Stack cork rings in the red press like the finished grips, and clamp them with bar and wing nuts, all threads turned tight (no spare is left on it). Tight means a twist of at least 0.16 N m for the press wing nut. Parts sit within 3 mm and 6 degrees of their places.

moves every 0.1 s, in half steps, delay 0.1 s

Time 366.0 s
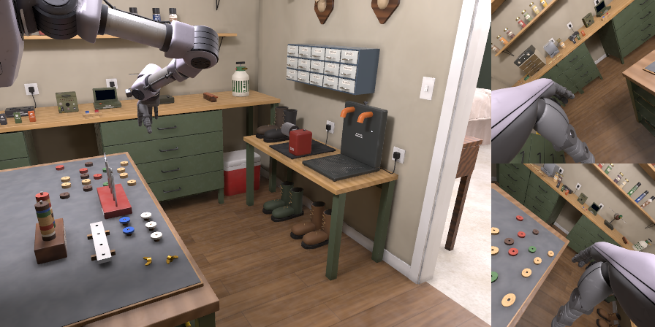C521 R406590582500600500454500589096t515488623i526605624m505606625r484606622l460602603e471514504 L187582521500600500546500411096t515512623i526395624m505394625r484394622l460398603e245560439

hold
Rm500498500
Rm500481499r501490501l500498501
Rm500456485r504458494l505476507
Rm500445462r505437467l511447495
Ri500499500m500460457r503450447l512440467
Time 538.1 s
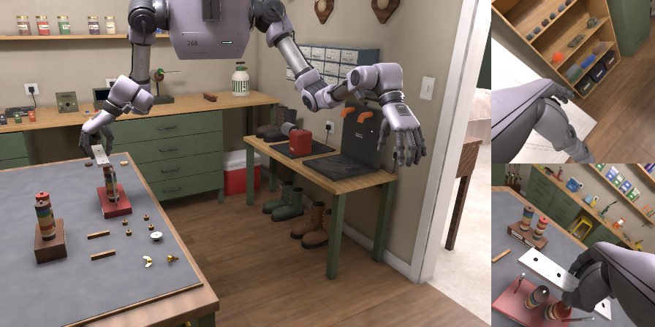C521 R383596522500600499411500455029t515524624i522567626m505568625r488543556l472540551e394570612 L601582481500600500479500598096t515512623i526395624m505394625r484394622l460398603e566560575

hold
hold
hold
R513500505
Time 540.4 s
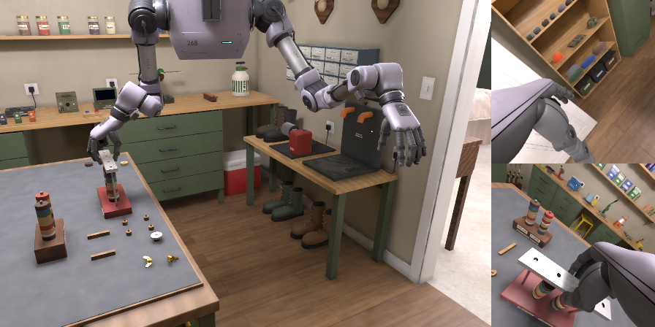C521 R388602524500600500411500455029t515524624i522567626m505568625r488543556l472540551e405571616 L601582481500600500479500598096t515512623i526395624m505394625r484394622l460398603e566560575

hold
Rt503518496
hold
R500498498
hold
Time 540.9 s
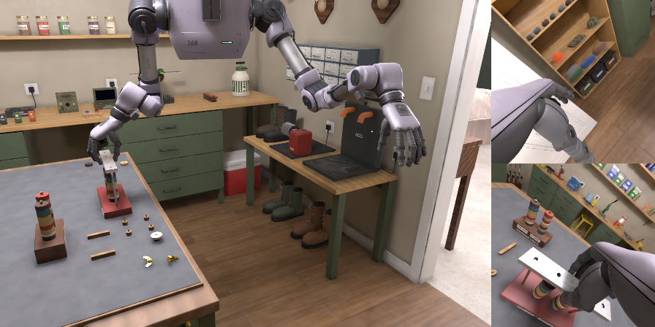C521 R388602524500600500411500455029t516524624i522567626m505568625r488543556l472540551e405571616 L601582481500600500479500598096t515512623i526395624m505394625r484394622l460398603e566560575

hold
hold
R498504500
R498512500
R500518500
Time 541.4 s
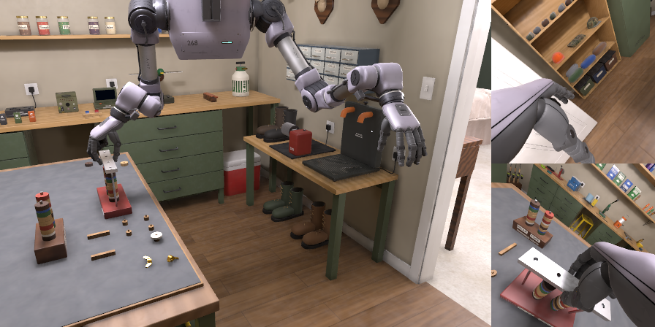C521 R387602524500600500411500455029t516523624i522567626m505568625r488543556l472540551e404571616 L601582481500600500479500598096t515512623i526395624m505394625r484394622l460398603e566560575

R500518500
R500516500
R500516500t501514497i499492498m500494498
R500512500t500505499i500497499m500498499
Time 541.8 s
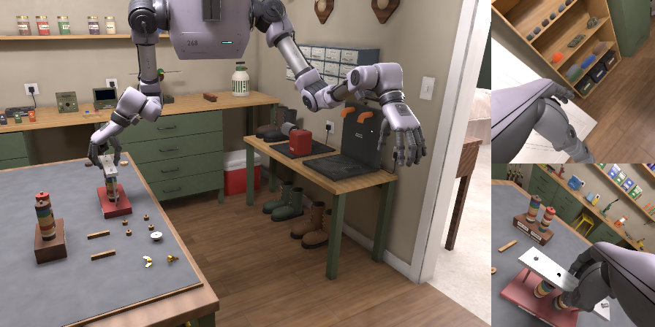C521 R388606524500600500411500455029t516523624i522567626m505568625r488543556l472540551e404570617 L601582481500600500479500598096t515512623i526395624m505394625r484394622l460398603e566560575

Rt500499500i500501500m500501500
R500500500
Ri500501500m500501500
Rt500499500i500501500m500501500
Rt500497500i500503500m500503500
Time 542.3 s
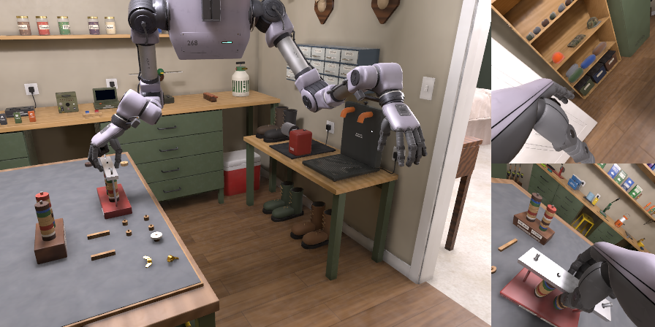C521 R388607524500600500411500455033t515521625i522569626m505570625r488543556l472540551e405570617 L601582481500600500479500598096t515512623i526395624m505394625r484394622l460398603e566560575

Rt500493500i501508500m500506500r500499503l500499502
Rt500495500m500506500r500499505l500499504
Rt500498500i500504500r500499505l500499504
Rt500501500r500499505l500499505
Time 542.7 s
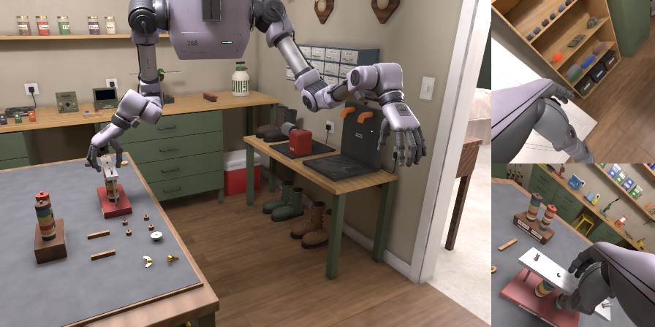C521 R388607524500600500411500455045t515516625i523577626m505576625r488542561l473539555e405570617 L601582481500600500479500598096t515512623i526395624m505394625r484394622l460398603e566560575

R500486500500496500500r500499505l500499504
R500460500500486500500r500499504l500499503
R503444492500476500500
R514442476500468500500l500500501
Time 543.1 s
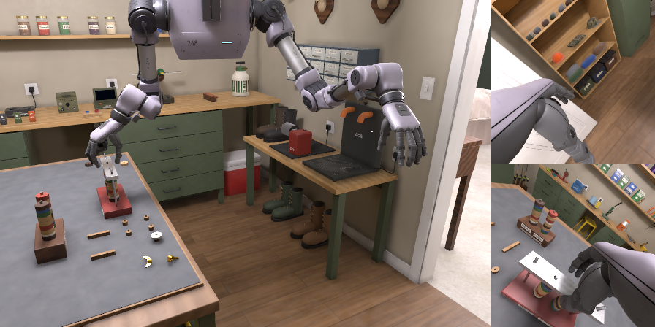C521 R388600524500600500416500446044t515517625i523577626m505576625r489540566l473538559e403570617 L601583481500600500479500598096t515512623i526395624m505394625r484394622l460398603e566560575

R529454455500464500500
R543476431500462500500
R552494418500462500500
R554500416500464500500
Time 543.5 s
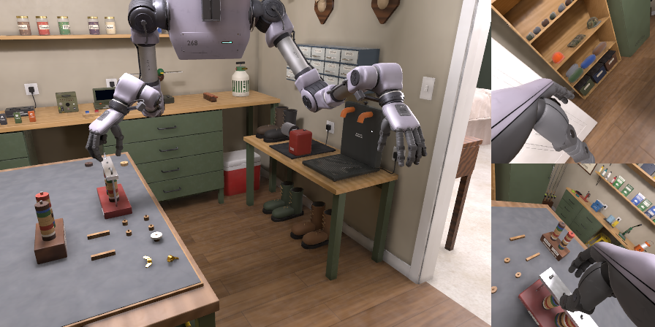C521 R396594510500600500434500425044t515517625i523577626m505576625r489540566l473538559e409575605 L601582481500600500479500598096t515512623i526395624m505394625r484394622l460398603e566560575

R553500414500464500500
R553500414500462500500
R553498414500462500500
R554498416500464498500
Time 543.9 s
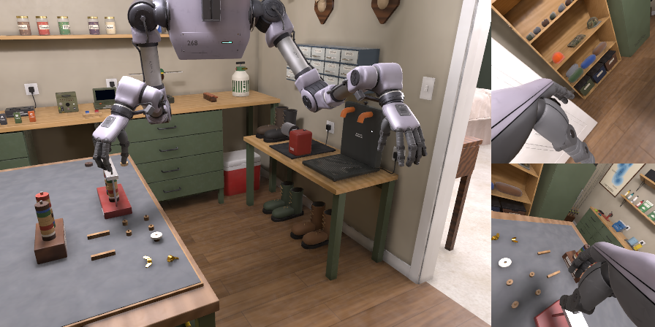C521 R408594491499600501458500409044t515517625i523577626m505576625r489540566l473538559e418578588 L601582481500600500479500598096t515512623i526395624m505394625r484394622l460398603e566560575

R554500416498464498500
R553500414498462500500
R554500416500462500500
R553500414500462498500
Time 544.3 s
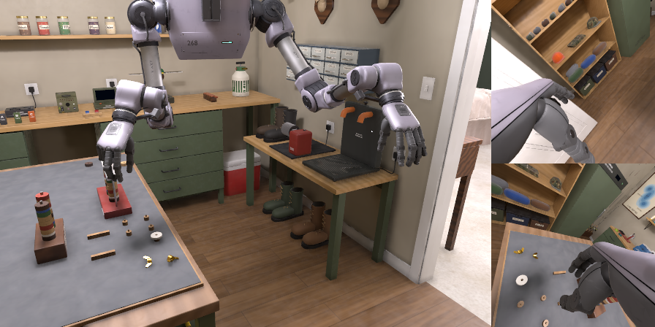C521 R420594473499600501485501401044t515517625i523577626m505576625r489540566l473538559e422577571 L601582481500600500479500598096t515512623i526395624m505394625r484394622l460398603e566560575

R552500416498464498500
R553500414498464498500
R554500416500464500500
R552502416500462500500
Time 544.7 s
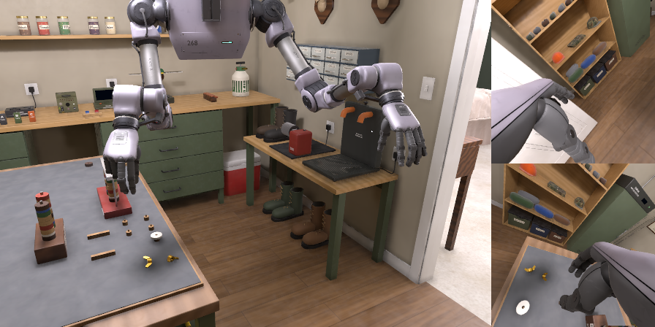C521 R432594454499600501513501401044t515517625i523577626m505576625r489540566l473538559e425573553 L601582481500600500479500598096t515512623i526395624m505394625r484394622l460398603e566560575

R550508422498464498500
R546518435498464498500
R541532449500464500500
R534546464500464500500
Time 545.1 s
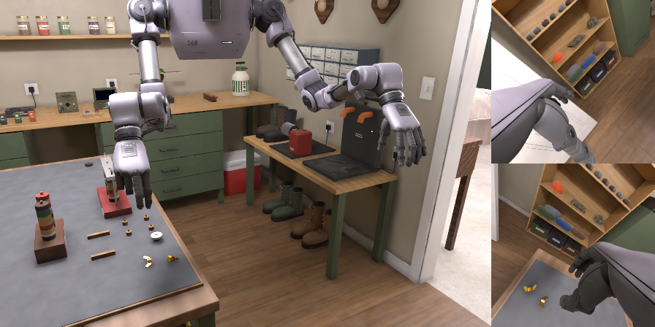C521 R442598439499600501540501408044t515517625i523577626m505576625r489540566l473538559e427566539 L601582481500600500479500598096t515512623i526395624m505394625r484394622l460398603e566560575

R528564483500462498500
R522580502498462498500
R517590512498464500500
R516598520500464500500
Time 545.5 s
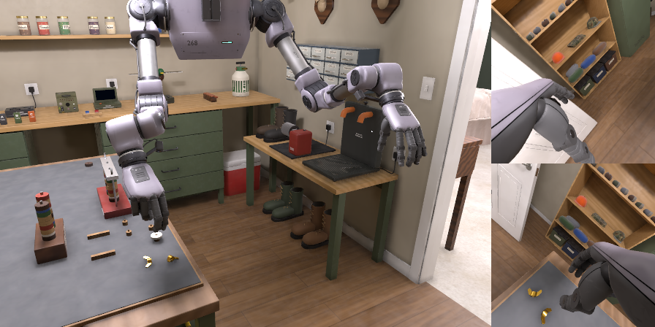C521 R448614438499600500564500423044t515517625i523577626m505576625r489540566l473538559e426564535 L601582481500600500479500598096t515512623i526395624m505394625r484394622l460398603e566560575

R514586521500468498500
R510572519500472500500
R507548511500480500500
R504524504
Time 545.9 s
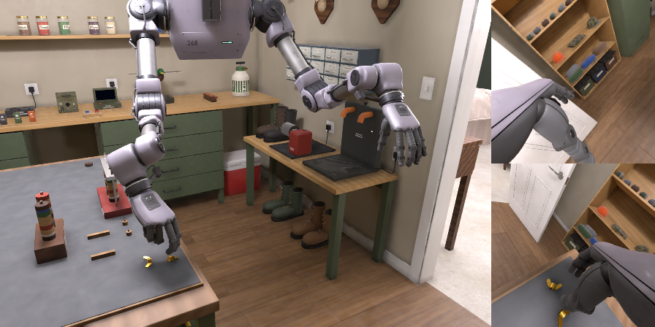C521 R450629442500600500579500438044t515517625i523577626m505576625r489540566l473538559e425562532 L601582481500600500479500598096t515512623i526395624m505394625r484394622l460398603e566560575

hold
R500502502
hold
hold
R514508499
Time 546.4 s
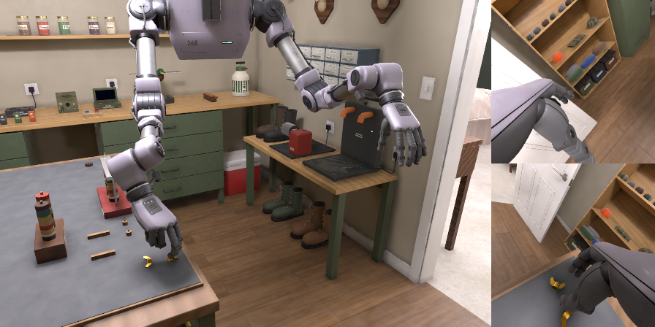C521 R450630442500600500579500439044t515517625i523577626m505576625r489540566l473538559e425562532 L601582481500600500479500598096t515512623i526395624m505394625r484394622l460398603e566560575

R526514497
R532516495
R528516495500498500500
R520516498
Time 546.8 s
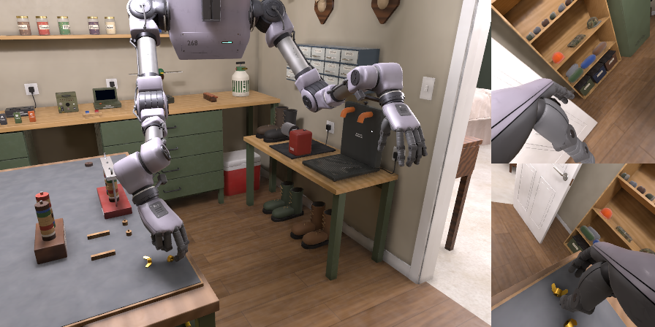C521 R456633441500600500579500439044t515517625i523577626m505576625r489540566l473538559e429558529 L601582481500600500479500598096t515512623i526395624m505394625r484394622l460398603e566560575

R506514499
R500514500
R498508500
R496504502
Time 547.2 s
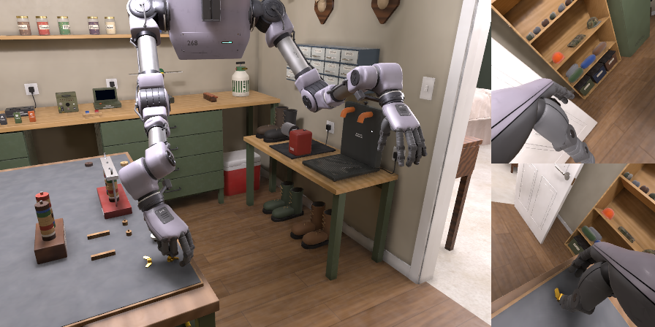C521 R457636441500600500580500440045t515517625i523577626m505576625r489540566l473538559e429557527 L601582481500600500479500598096t515512623i526395624m505394625r484394622l460398603e566560575

R493504507
R493502507t499500500
R493502507
R492502505
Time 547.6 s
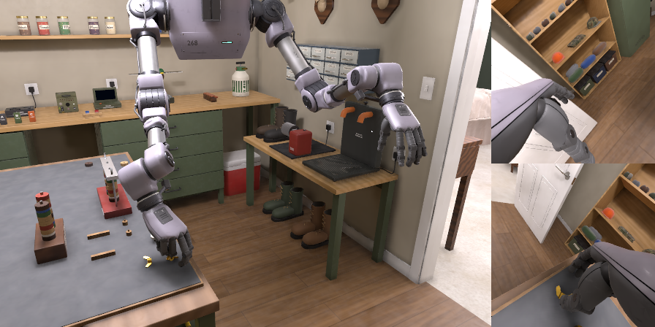C521 R456636442500600500580500440044t515517625i523577626m505576625r489540566l473538559e428559529 L601583481500600500479500598096t515512623i526395624m505394625r484394622l460398603e566560575

R492502505
R492502505
R494502505
R495504507
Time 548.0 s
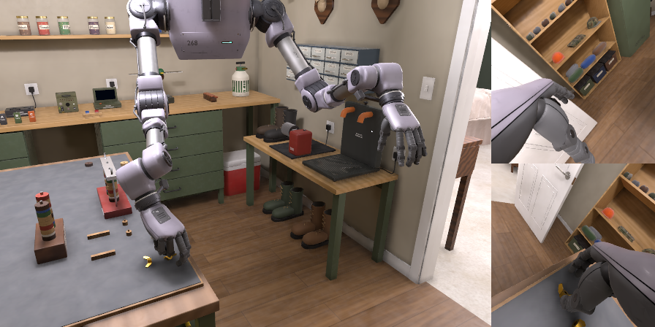C521 R454637443500600500580500439044t515517625i523577626m505576625r489540566l473538559e427560530 L601582481500600500479500598096t515512623i526395624m505394625r484394622l460398603e566560575

R493504507
R492502505
R494500505
R494496505
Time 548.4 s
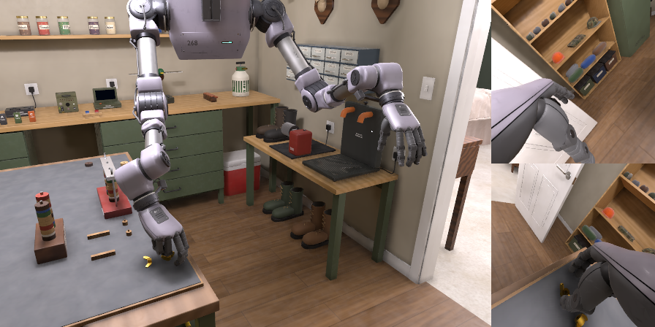C521 R453637444500600500580500440044t515517625i523577626m505576625r489540566l473538559e426561532 L601582481500600500479500598096t515512623i526395624m505394625r484394622l460398603e566560575

R492490505
R494482503
R496478500
R492480499
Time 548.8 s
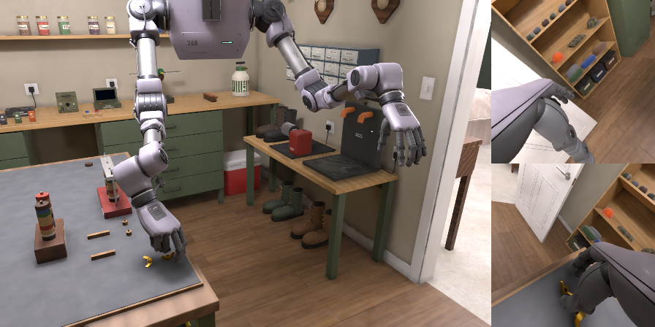C521 R452635445500600500580500439044t515517625i523577626m505576625r489540566l473538559e425563534 L601582481500600500479500598096t515512623i526395624m505394625r484394622l460398603e566560575

R484484498
R479484496
R481484496
R490490497
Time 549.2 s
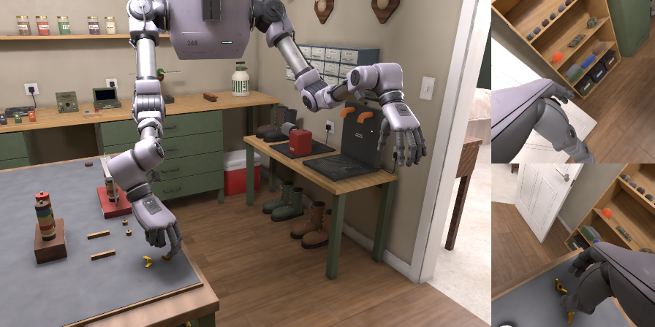C521 R448631444500600500580500439044t515517625i523577626m505576625r489540566l473538559e423564535 L601582481500600500479500598096t515512623i526395624m505394625r484394622l460398603e566560575

R496500500
hold
hold
hold
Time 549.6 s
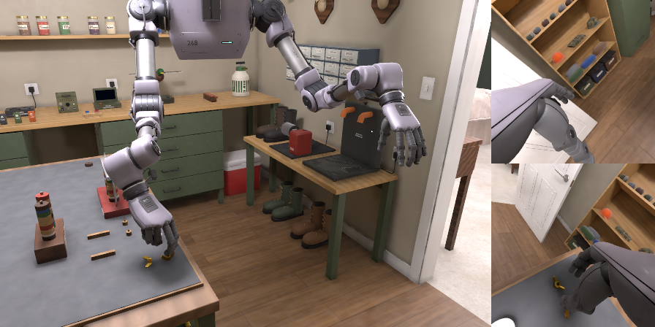C521 R448630444500600500580500440044t515517625i523577626m505576625r489540566l473538559e422564535 L601582481500600500479500598096t515512623i526395624m505394625r484394622l460398603e566560575

R504504502500510500500t500504500i500495500m500496500
R509508505498520500500t500505500i499493500m500495500
R513512509498526500500t500505500i499493499m500495500
R513514509500530500500t500505500m500495500
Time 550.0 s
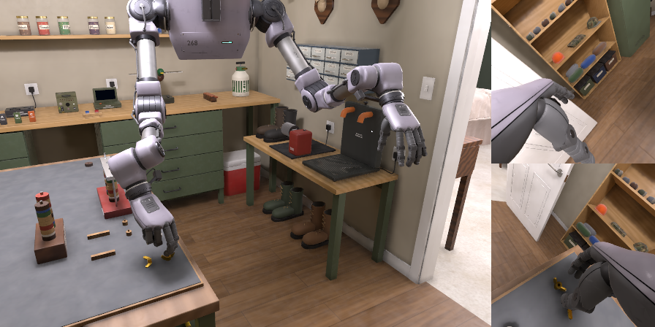C521 R449632445500600500571500430034t515521625i523570626m505572625r489540566l473538559e425566539 L601582481500600500479500598096t515512623i526395624m505394625r484394622l460398603e566560575

R513516505500530500500t500503499i500497499m500498499
R513520507500528500500t501507499i500496500m500497499r500500498l500500499
R506524503500516500500t501500500i500501500m500499500r500499500l500499500
R502528502t500503500i500499500m500498500l500500499
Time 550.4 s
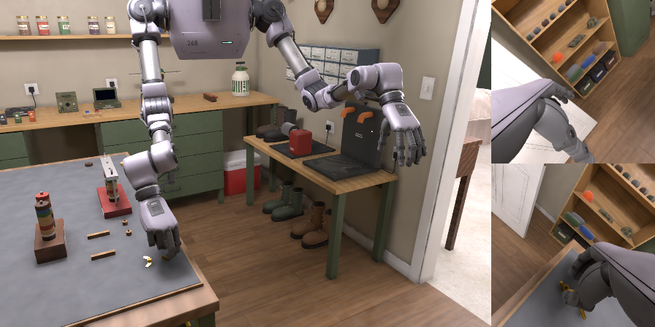C521 R451636446500600500557500418025t515527624i522567625m505568625r489540565l473538559e428567542 L601582481500600500479500598096t515512623i526395624m505394625r484394622l460398603e566560575

R498522500t500499500m500500501r500500501l500500501
R500512500t500503500i500496500m500497500
Rt500503500i500496500m500495500
Ri500496500m500495500
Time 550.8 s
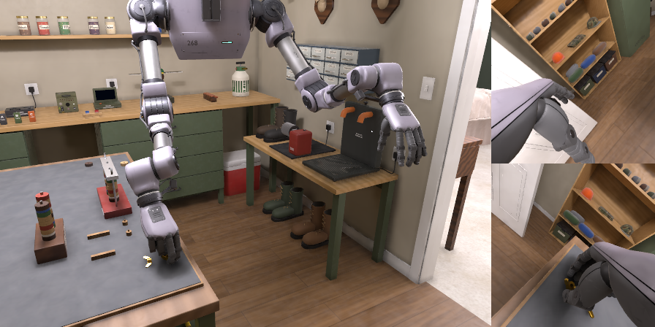C521 R451639446500600500557500418022t515527624i522564625m505565625r489540566l473538560e429567541 L601582481500600500479500598096t515512623i526395624m505394625r484394622l460398603e566560575

Rt500504500i500496500m500495500
Rt500504500i500496500m500495500
Rt500504500i500496500m500495500
R500502500t500505500i500496500m500495500
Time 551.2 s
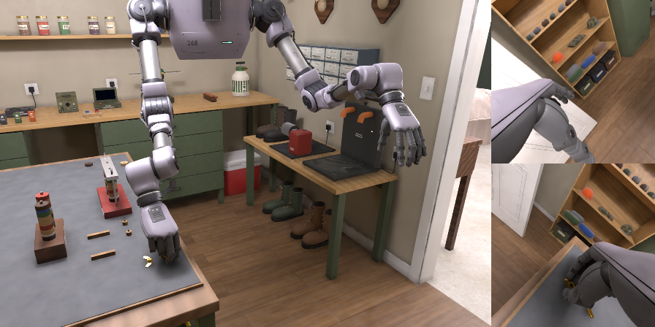C521 R451639446500600500557500418014t515530625i522559625m505559625r489540566l473538560e429567541 L601582481500600500479500598096t515512623i526395624m505394625r484394622l460398603e566560575

Rt500506500i500496500m500495500
Rt500507500i500496500m500495500
R500502500t500506499i500496500m500499500
Rt500503499i500495500
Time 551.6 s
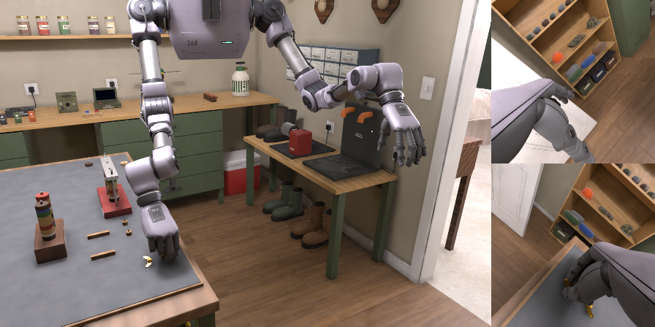C521 R451639446500600500557500418009t515531626i521555625m505555626r489540566l473538560e429567541 L601582481500600500479500598096t515512623i526395624m505394625r484394622l460398603e566560575

R500502500t500508498i500499500m500497499
Rt501513496i500497498m500493497r500500499l500500498
Rt501518495i500495497m500491496r500500497
Rt501519494i500494497l500500497
